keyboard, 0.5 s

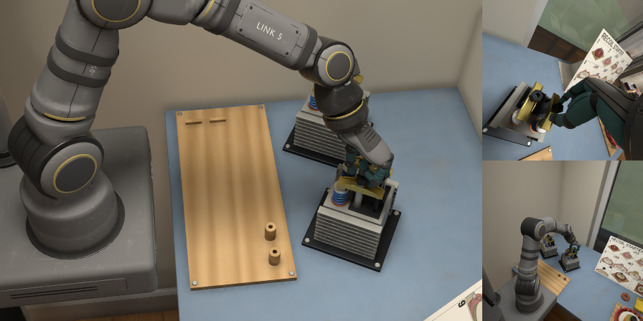R 188 903 725, -10 99 8, 78 13 -61, 13, tips 13 22 104, 13 58 106, 5 36 62. Base. Camera 1071, 0 77 64, 100 0 0

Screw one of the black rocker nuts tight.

> q47 middle 0 1 1
